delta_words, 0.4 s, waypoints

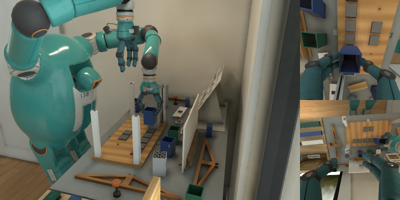R -82 198 878, 0 100 0, 31 0 95, 61, tips 0 -40 146, 12 39 147, -12 39 147. L -6 470 1104, 0 100 0, -95 0 31, 43, tips 0 30 145, 12 -30 146, -12 -30 146. Base. Camera 584, 0 35 94, 100 1 0

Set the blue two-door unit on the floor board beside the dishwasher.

R right 0 open 1t500500500i500501500m500501500 L down 31 away 1 close 15t500485496i500512498m500512498 B500500500
